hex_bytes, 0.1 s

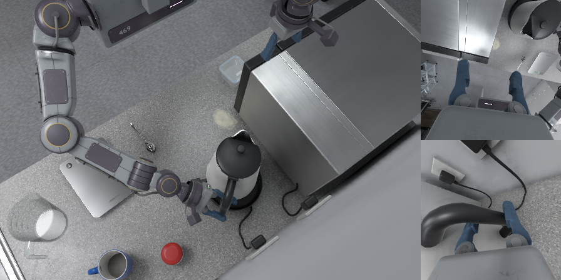R 82 920 153, 87 39 -29, -47 55 -69, 41. L 182 618 460, 0 100 0, -81 0 -58, 72. Base. Camera 1077, 4 93 36, 100 -4 0

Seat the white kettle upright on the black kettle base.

7FF8098068008008008C4800800800800800800000800800800
